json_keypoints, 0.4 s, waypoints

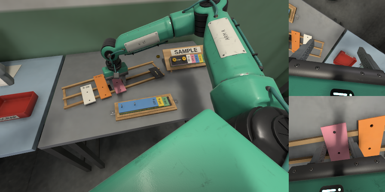R 592 -196 24, 0 0 -100, 14 99 0, 54. L 462 152 319, 0 0 -100, 0 100 0, 110. Base. Camera 119 -43 513, 53 -36 -77, -56 -83 0
{"right": {"points": [591.3, -196.3, 144.4, 586.5, -232.5, 24.3, 596.8, -159.3, 24.5]}, "left": {"points": [461.8, 152.2, 439.0, 461.6, 217.3, 319.1, 461.7, 87.3, 319.0]}, "base": [0.0, 0.0, 0.000]}

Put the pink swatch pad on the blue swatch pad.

{"right": {"points": [580.8, -194.1, 187.5, 570.7, -224.1, 67.3, 591.4, -163.3, 67.6]}, "left": {"points": [461.7, 152.0, 439.1, 461.6, 217.2, 319.2, 461.7, 87.2, 319.0]}}
